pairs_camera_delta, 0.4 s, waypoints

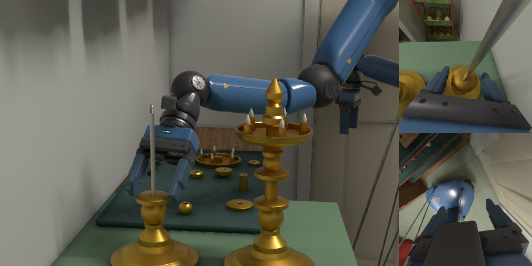R 495 -18 1834, 0 98 22, 49 -19 85, 94. L -82 101 976, -29 83 -48, -92 -9 39, 74. Base. Camera 1230, 0 -98 -22

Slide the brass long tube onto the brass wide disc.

R: position x=+0 y=+0 z=+0 | L: position x=+15 y=-17 z=+31 rotation rx=+0.1 ry=+0.5 rz=+0.0 | base forward=+0 left=+0 turn_left=+0.0
